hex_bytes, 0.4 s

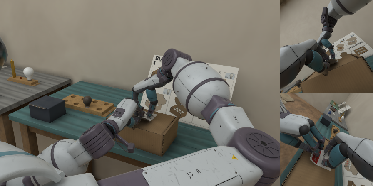R 31 445 889, 1 100 1, -85 0 53, 29, tips 22 33 154, 30 82 155, 6 82 154. L 8 443 838, 37 56 74, -18 82 -54, 0, tips 22 -49 152, 34 -64 154, 9 -66 154. Base. Camera 561, 1 38 92, 100 -3 0

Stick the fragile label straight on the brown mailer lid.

80180389B800800800C2C8008008008008008008008008007FC8097FA800800800FFF800800800800800800800800800800800800
